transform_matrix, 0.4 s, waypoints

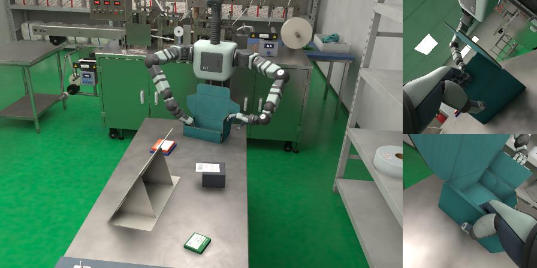R 375 -65 820, -33 -2 -94, 2 100 -2, 3, tips 17 33 102, 18 49 104, 4 48 103, -10 48 100. L 413 218 906, -9 -62 -78, 12 77 -63, 54, tips 13 -6 104, 18 -73 106, 3 -73 105, -11 -73 102. Base. Camera 2410 544 1814, -87 -23 -44, -27 96 3
right matrix: -0.943 0.020 -0.331 0.375 0.026 1.000 -0.015 -0.065 0.331 -0.023 -0.943 0.820; gripper: 0.003; thumb: 0.017 0.033 0.102; index: 0.018 0.049 0.104; middle: 0.004 0.048 0.103; ring: -0.010 0.048 0.100
left matrix: -0.989 0.119 -0.087 0.413 0.148 0.770 -0.621 0.218 -0.007 -0.627 -0.779 0.906; gripper: 0.054; thumb: 0.013 -0.006 0.104; index: 0.018 -0.073 0.106; middle: 0.003 -0.073 0.105; ring: -0.011 -0.073 0.102
base: 0.000 0.000 0.000

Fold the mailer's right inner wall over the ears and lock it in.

right matrix: -0.943 0.023 -0.332 0.373 0.034 0.999 -0.028 -0.069 0.331 -0.038 -0.943 0.808; gripper: 0.001; thumb: 0.018 0.061 0.086; index: 0.017 0.032 0.096; middle: 0.004 0.043 0.100
left matrix: -0.989 0.118 -0.089 0.413 0.148 0.769 -0.622 0.216 -0.005 -0.628 -0.778 0.906; gripper: 0.055; thumb: 0.012 -0.006 0.104; index: 0.018 -0.072 0.106; middle: 0.003 -0.074 0.104
